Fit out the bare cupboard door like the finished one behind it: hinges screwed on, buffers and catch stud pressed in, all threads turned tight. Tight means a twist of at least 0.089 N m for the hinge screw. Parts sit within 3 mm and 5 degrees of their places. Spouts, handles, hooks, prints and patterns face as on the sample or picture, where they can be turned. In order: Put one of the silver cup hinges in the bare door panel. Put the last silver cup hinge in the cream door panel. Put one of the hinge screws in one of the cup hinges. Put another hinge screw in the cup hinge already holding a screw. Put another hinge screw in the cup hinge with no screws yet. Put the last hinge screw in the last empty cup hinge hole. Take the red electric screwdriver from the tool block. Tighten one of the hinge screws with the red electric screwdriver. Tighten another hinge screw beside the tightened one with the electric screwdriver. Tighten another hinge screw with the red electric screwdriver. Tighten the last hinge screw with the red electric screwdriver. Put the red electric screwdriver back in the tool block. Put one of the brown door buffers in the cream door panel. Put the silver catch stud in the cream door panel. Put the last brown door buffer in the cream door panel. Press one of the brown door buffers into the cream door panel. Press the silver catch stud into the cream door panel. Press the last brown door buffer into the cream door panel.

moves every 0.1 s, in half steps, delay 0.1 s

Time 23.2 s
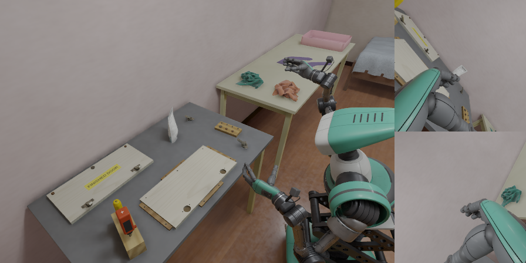C538 R612631552403497522522495597096t515488623i521606624m504606625r487607622l472604602e688698560 L558681419513493599599499487096t515512623i521394624m504394625r487393622l472396602e609764366

hold
R501496499 L501496499
R504486499e503490500 L503486500e506486489
R507476499e501480499 L504474499e513472482
R509464497501500501500e501470499 L506464497500500503500e520458481
R506458497e506462497 L504460499e525452482
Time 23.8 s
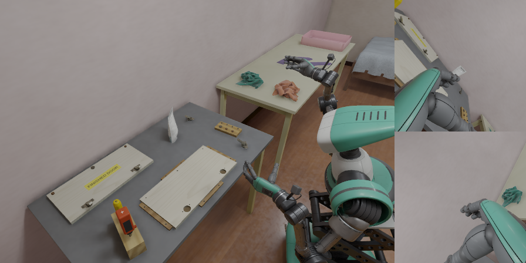C538 R614626552403496522522495597096t515488623i521606624m504606625r487607622l472604602e689694559 L559676418513492599599499486096t515512623i521394624m504394625r487393622l472396602e610759364

R501452499e514448495 L503452500e522444482
R501446499499500501500e533432491 L501446499e515438483
R501448499e533434491 L501448499e515442486
R503450500e528438492 L500450500e517444489
R500454500e504454499 L499456501e520446492
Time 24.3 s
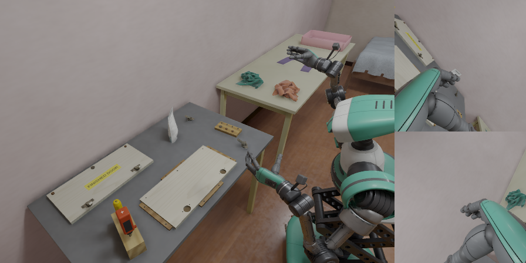C538 R614613551403495522522495597096t515488623i521606624m504606625r487607622l472604602e696678557 L560662418514492599599500486096t515512623i521394624m504394625r487393622l472396602e614744360

R500456500e487464501 L500458500e521448493
R499456499e477470502 L499458499e519450493
R497456500e479468501 L499456499e516448493
R500458500e480470499 L500458500e517450495
R500458500e482470498 L500458500e517450495
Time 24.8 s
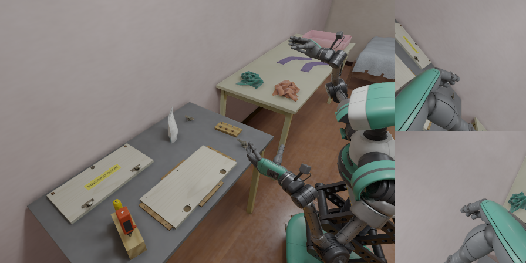C538 R614601551403495522522495597096t515488623i521606624m504606625r487607622l472604602e692669558 L560651418514492599599500486096t515512623i521394624m504394625r487393622l472396602e619730358

R497456500e482468498 L500456500e514448495
R497454500e483464497 L500454500e512448492
R500458500e487466495 L499458501e513450493
R500460500e487468495 L499460501e513450493
R499458501e486466494 L499458499e511450495
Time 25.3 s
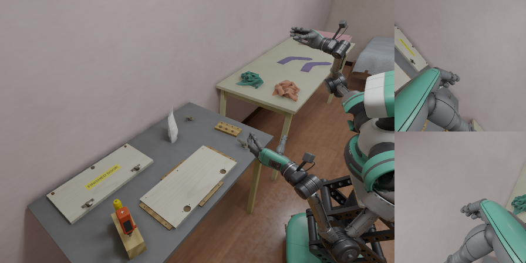C538 R614590551403495522522495597096t515488623i521606624m504606625r487607622l472604602e688661557 L559640418514492599599499486096t515512623i521394624m504394625r487393622l472396602e622716356

R497458500e486466494 L499458499e511450495
R499458501e487466493 L500458500e511450495
R499458501e485466493 L500458500e510450493
R497456500e482468492 L500458500e507452493
R497462500e485470493 L499462501e509454495
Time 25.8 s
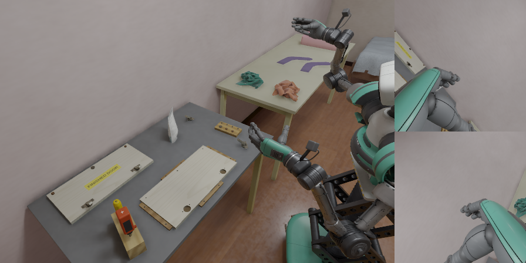C538 R613579552403495522522495597096t515488623i521606624m504606625r487607622l472604602e684652555 L559629418514493599599500486096t515512623i521394624m504394625r487393622l472396602e624703355

R497462500e483472491 L497462500e509454495
R497460500500500497500e476472489 L497460500e507452493
R499460501e473474487 L500460500e509452492
R499466501e479480487 L500468500e513456493
R499476501e481490485 L499476499500500497500e514464492
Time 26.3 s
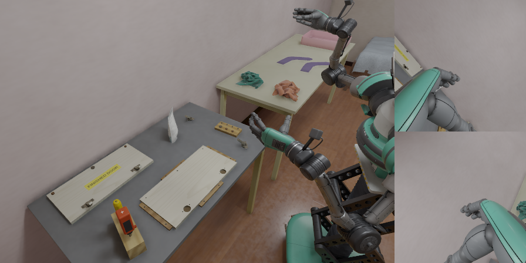C538 R613569552402496522522495597096t515488623i521606624m504606625r487607622l472604602e679645552 L559619419514492599599500486096t515512623i521394624m504394625r487393622l472396602e627691353

R497488500e472502485 L497488500e509476492
Re472508488 Le503490492
hold
hold
hold
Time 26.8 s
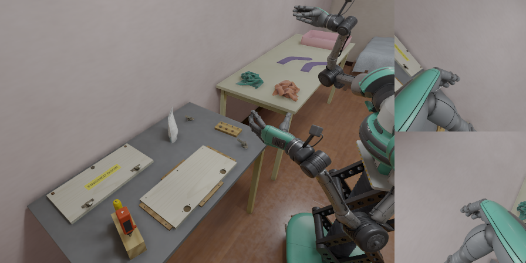C538 R612568552402497522522495597096t515488623i521606624m504606625r487607622l472604602e675647550 L558618419514492599599498486096t515512623i521394624m504394625r487393622l472396602e628688352

hold
B500500501
B503497508
B508493519
B514489532
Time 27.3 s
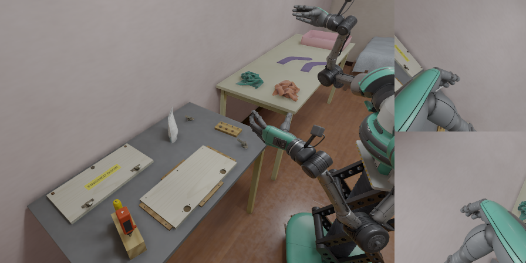C538 R609567550402496519520495598096t515488623i521606624m504606625r487607622l472604602e671646551 L558617416511492599599498489096t515512623i521394624m504394625r487393622l472396602e629688352

B519486543
B524483554
B528480563
B531478570
B534476575
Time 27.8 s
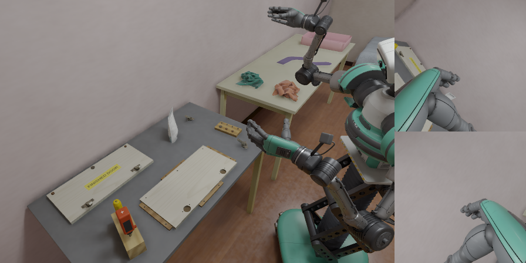C538 R575567545400496499500495600096t515488623i521606624m504606625r487607622l472604602e636646557 L552618403491492599600498509096t515512623i521394624m504394625r487393622l472396602e635688354

B535475579
B536475581
B536475580
B535476578
B533477574
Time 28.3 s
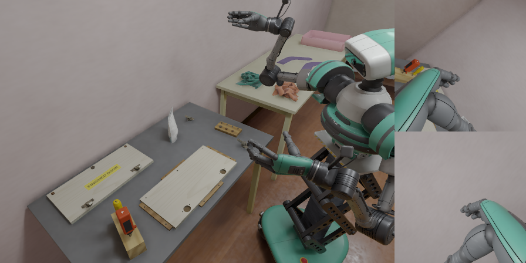C538 R530568525404496471471495596096t515488623i521606624m504606625r487607622l472604602e585646553 L548618382463492593593498537096t515512623i521394624m504394625r487393622l472396602e642688358

B530479567
B526481559
B521484550
B517487539
B512491527
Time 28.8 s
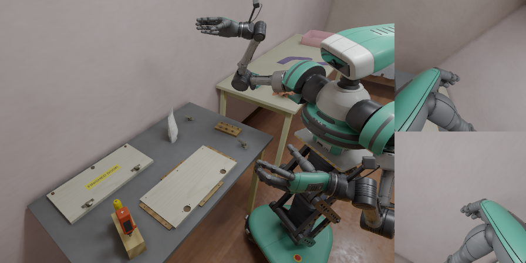C538 R503568503412497452452495588096t515488623i521606624m504606625r487607622l472604602e551646542 L550618367445492583584498555096t515512623i521394624m504394625r487393622l472396602e647688362

B506495515
hold
hold
hold
hold
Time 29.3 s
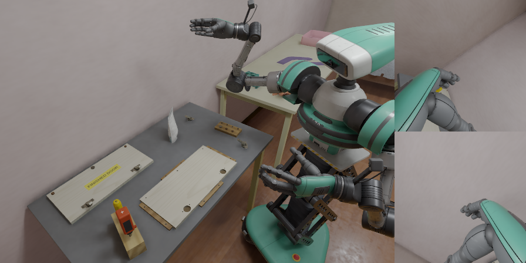C538 R501567499414496450450495586096t515488623i521606624m504606625r487607622l472604602e547646540 L551617365443492582582498557096t515512623i521394624m504394625r487393622l472396602e647688363

hold
hold
hold
hold
hold
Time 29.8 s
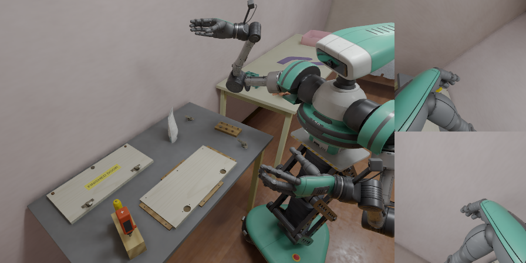C538 R500568499414496450450495586096t515488623i521606624m504606625r487607622l472604602e547646540 L551618365443492582582498557096t515512623i521394624m504394625r487393622l472396602e647688363

Ri499500500m500493500r500499500
Ri497500500m500467494r500480501l501492504
Ri495500500m501444473r501448487l503463506
Ri495500500m502449457r502437457l507439486
Rm501472460r502457447l506446460
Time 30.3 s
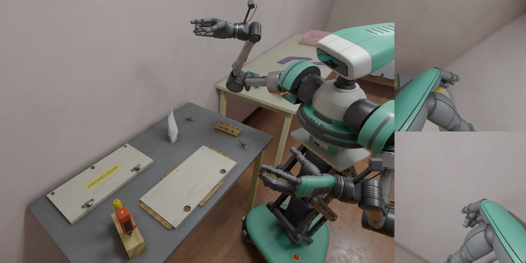C538 R500568499414496450450495586075t515488623i517605624m505552601r488555608l474566608e547646540 L551618365443492582582498557096t515512623i521394624m504394625r487393622l472396602e647688363

Rm501491478r502485460l505472455
Rm501498492r501499486l501496473
Rm501499494r500500498l500500491
Rr500500498
Rm500500497l500500498
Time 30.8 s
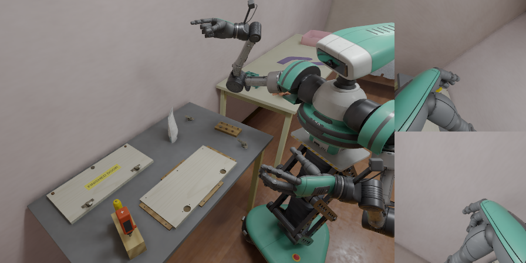C538 R500567499414496450450495586072t515488623i515605624m507543575r490540569l479538563e547646540 L551618365443492582582498557096t515512623i521394624m504394625r487393622l472396602e647688363

hold
Rr500500498l500500498
Rl500500498
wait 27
R500500500
R494504503501502499500
R480512511507504493500e501506501
R458526523517508486500e503510500
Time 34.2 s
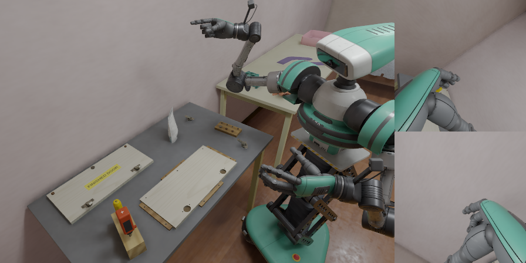C538 R499568500413498451451494587072t515488623i515605624m506543574r490540566l478539560e547647540 L551617365443492582582498557096t515512623i521394624m504394625r487393622l472396602e647688363

R438542537525510479500e506518500
R419562552532512470500e508522503
R406584567541514461500e511526503
R400606581548514455500e514530506
R401630594552514448500e518532508
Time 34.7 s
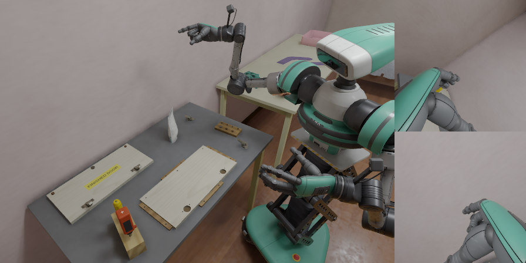C538 R480585513413533463456481588072t515488623i515605624m506543574r490540566l478539560e550653541 L551617365443492582582498557096t515512623i521394624m504394625r487393622l472396602e647688363

R407652605557510441500e521534510
R420672620558506434500e524534511
R440686629558502428500e525536512
R464692633556498425500e525532512
R487692631550492425500e528532512
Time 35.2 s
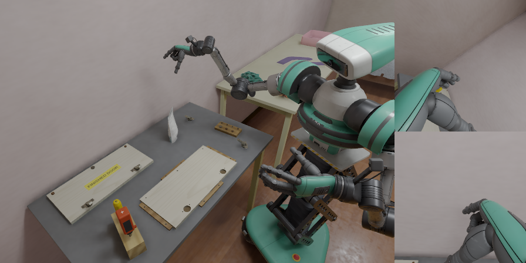C538 R461630544447585498444467576071t515488623i515605624m506543574r490540566l478539560e556662544 L551618365443492582582498557096t515512623i521394624m504394625r487393622l472396602e647688363

R509682626544488425500e528528512
R529666618537488429500e527524513
R541646607531488434500e525522512
R544622590524486444500e522518509
R543596572518488455500e518514508
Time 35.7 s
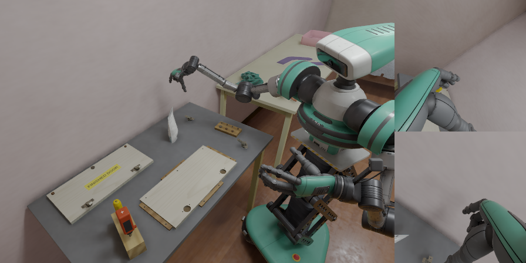C538 R469674576505596527420487559071t515488623i515605624m506543574r490540566l478539560e563668547 L551618365443492582582498557096t515512623i521394624m504394625r487393622l472396602e647688363

R535566552512492466500e514508506
R523540530508496479500e507504504
R510516513505498490500
hold
hold
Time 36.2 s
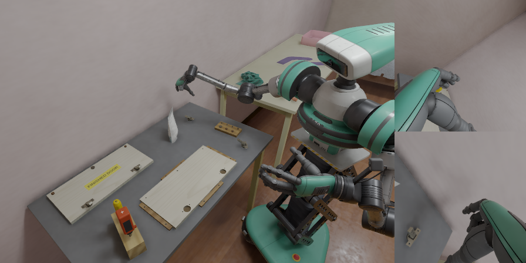C538 R476687586524590536416501554071t515488623i515605624m506543574r490540566l478539560e565669548 L551618365443492582582498557096t515512623i521394624m504394625r487393622l472396602e647688363

hold
hold
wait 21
R500518497t500503501i500491502
R499542496t500509502i500486502
R496572493500498500500t500511501i500484501
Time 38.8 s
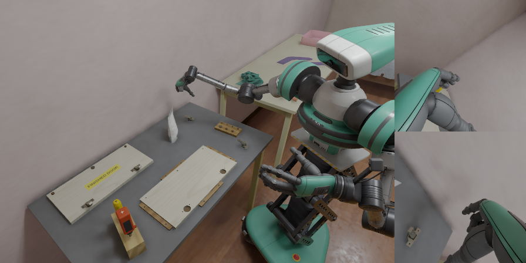C538 R476690585523590536416501554064t515491624i515597625m506543574r490540566l478539560e565671547 L551617365443492582582498557096t515512623i521394624m504394625r487393622l472396602e647688363

R493590490t500512500i500488500
R495600491t500510500i500489500
R496596493500500503500t500511500i500488500
R499578496t500512500i500488500
R503554500t500511500i500488500
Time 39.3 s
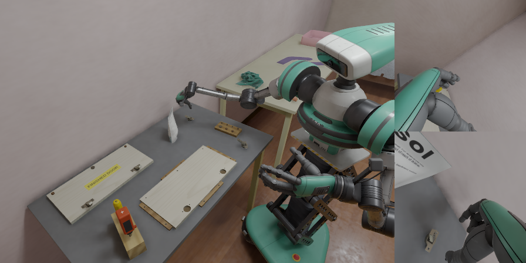C538 R474714584523591536415500553036t515509625i515577626m506543574r490540566l478539560e568677543 L551618365443492582582498557096t515512623i521394624m504394625r487393622l472396602e647688363

R501526501t500510500i500495500
Rt500509500i500495500
Rt500505500i500499500
Rt500508498i501486497m500500499r500501499l501501499
Rt500501500i500499500m500500501r500501500
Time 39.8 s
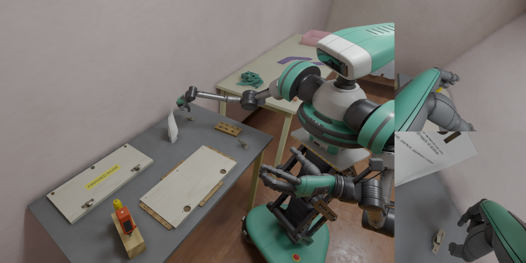C538 R475717584522591536415500553019t515521624i515568625m506543574r490540566l479539560e569678543 L551617365443492582582498557096t515512623i521394624m504394625r487393622l472396602e647688363

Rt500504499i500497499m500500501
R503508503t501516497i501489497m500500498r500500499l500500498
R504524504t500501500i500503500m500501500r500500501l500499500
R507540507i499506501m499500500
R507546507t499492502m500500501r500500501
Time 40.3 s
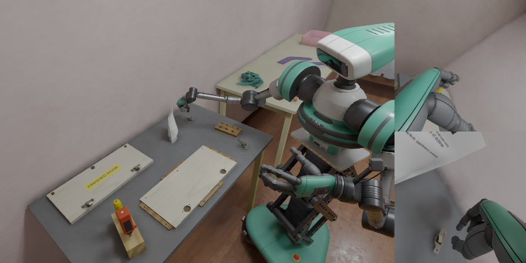C538 R475722585522591536415500553012t515528623i516565624m506544574r490540566l479539559e569679543 L551617365443492582582498557096t515512623i521394624m504394625r487393622l472396602e647688363

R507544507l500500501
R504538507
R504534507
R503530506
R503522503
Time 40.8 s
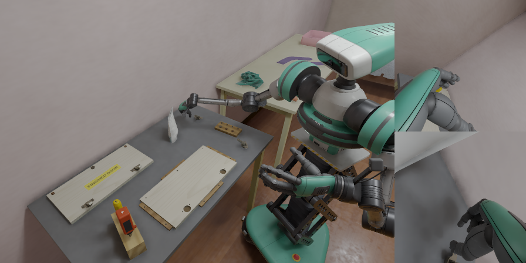C538 R477732587522591536415500553017t515524624i515569625m506544574r490540566l479539560e570680541 L551617365443492582582498557096t515512623i521394624m504394625r487393622l472396602e647688363

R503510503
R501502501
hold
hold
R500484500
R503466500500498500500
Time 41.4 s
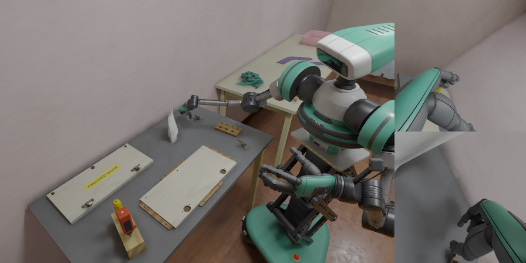C538 R477733587522591536415500553017t515524624i515569625m506544574r490540566l479539560e570680542 L551617365443492582582498557096t515512623i521394624m504394625r487393622l472396602e647688363

R517450498500492500500
R536444494500486500500
R558442492500480500500
R570450489499478499500
R558478494500482497500
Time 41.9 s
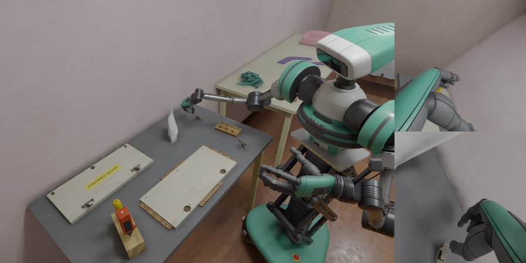C538 R485720586517591538410499543017t515524624i515569625m507544574r490540566l479539560e585684549 L551618365443492582582498557096t515512623i521394624m504394625r487393622l472396602e647688363

R534506501500486497500
R513514502
R501506501
R500502500500500500500
hold
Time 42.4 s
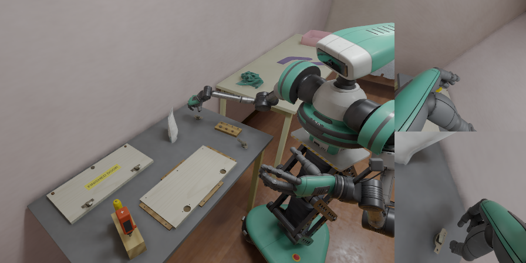C538 R491720585515591539407500536017t515524624i515569625m507544574r490540566l479539560e590685550 L551618365443492582582498557096t515512623i521394624m504394625r487393622l472396602e647688363

hold
R503514503
R504528507
R503536509
R503536509
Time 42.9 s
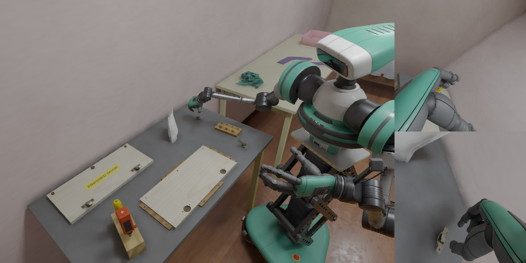C538 R492724586515591539407500536017t515524624i515569625m507544574r490540566l479539560e591686549 L551617365443492582582498557096t515512623i521394624m504394625r487393622l472396602e647688363

R504534507
R506532506
R503528506
R501524504
R501514504
